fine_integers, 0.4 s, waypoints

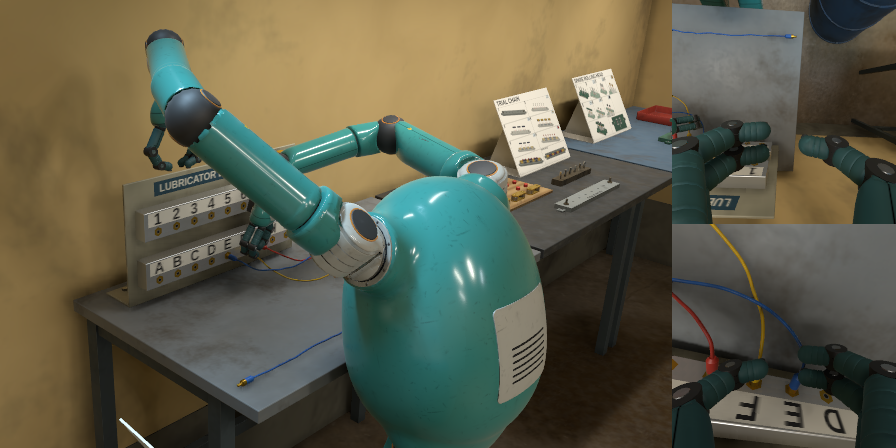R 538 -41 85, 22 7 -97, -34 94 -1, 25, tips 0 -23 130, 12 20 131, -12 20 131. L 439 268 386, -13 1 -99, 1 100 1, 24, tips 0 22 129, 12 -20 130, -12 -20 130. Base. Camera -756 1201 861, 60 -72 -36, -75 -65 5
53765,-4143,8465,-5083,28669,470,2534,0,-2253,12978,1152,1984,13067,-1151,1998,13058,43931,26800,38550,-86,-30078,-110,2419,0,2151,12917,1152,-1951,13022,-1151,-2005,13032,0,0,0

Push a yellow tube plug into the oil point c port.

52533,-10509,8082,-11476,26906,1352,2434,0,-2191,12926,1151,1999,13059,-1151,2013,13050,43949,26774,38540,-86,-30075,-126,2383,0,2159,12915,1152,-1966,13033,-1151,-1937,13047,1,3,2
